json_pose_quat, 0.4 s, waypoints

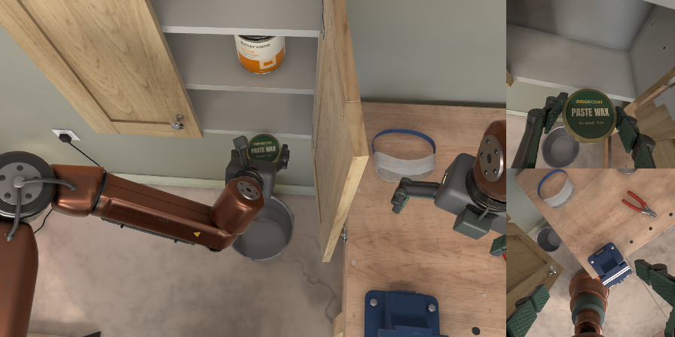R 644 -195 406, 0 0 -100, 0 -100 0, 138. L 742 184 154, 71 21 -67, 28 -96 0, 81. Camera 372 -67 1101, 31 24 -92, 45 -89 -8
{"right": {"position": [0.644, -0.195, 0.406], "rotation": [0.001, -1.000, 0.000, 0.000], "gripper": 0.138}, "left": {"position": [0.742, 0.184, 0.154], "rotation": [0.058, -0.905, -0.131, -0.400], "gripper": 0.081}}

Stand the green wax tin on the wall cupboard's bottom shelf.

{"left": {"position": [0.818, 0.211, 0.154], "rotation": [0.058, -0.905, -0.131, -0.401], "gripper": 0.072}}
